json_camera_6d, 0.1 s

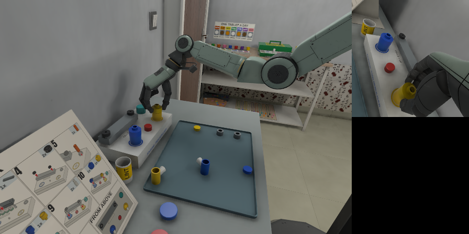R -77 -40 852, -4 87 49, -93 14 -34, 35, tips 20 28 148, 30 82 150, 8 82 149, -13 52 67. Base. Camera 1291, 4 -87 -49
{"arm": {"position": [-0.077, -0.040, 0.852], "rotation": [0.365, 0.465, -0.806, -0.930, 0.144, -0.339], "gripper": 0.035, "thumb": [0.020, 0.028, 0.148], "index": [0.030, 0.082, 0.150], "middle": [0.008, 0.082, 0.149], "ring": [-0.013, 0.052, 0.067]}, "base": [0.000, 0.000, 0.000]}

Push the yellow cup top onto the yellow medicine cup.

{"arm": {"position": [-0.078, -0.038, 0.853], "rotation": [0.363, 0.465, -0.807, -0.931, 0.142, -0.337], "gripper": 0.020, "thumb": [0.022, 0.050, 0.142], "index": [0.029, 0.071, 0.147], "middle": [0.008, 0.073, 0.146], "ring": [-0.013, 0.051, 0.068]}, "base": [0.000, 0.000, 0.000]}
